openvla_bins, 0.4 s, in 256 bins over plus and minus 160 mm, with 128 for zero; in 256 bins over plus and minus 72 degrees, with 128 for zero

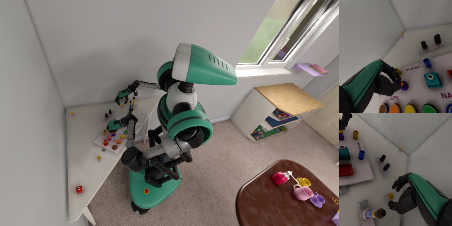R -409 -86 1322, -25 69 68, -91 7 -40, 35, tips 15 22 124, 24 72 125, 6 71 125, -10 40 66, -21 39 60. L -406 126 1106, -33 64 69, 94 24 23, 5, tips 15 -36 125, 25 -54 126, 6 -57 126, -10 -41 60, -22 -41 55. Base. Camera 1019, 23 -68 -70

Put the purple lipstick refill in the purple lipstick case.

128 128 128 128 128 128 92 128 128 128 128 128 128 128 128 128 128 128 128 128 128 128 128 129 129 128 128 128 29 128 133 128 128 124 128 128 124 128 128 128 128 128 128 128 128 128 128
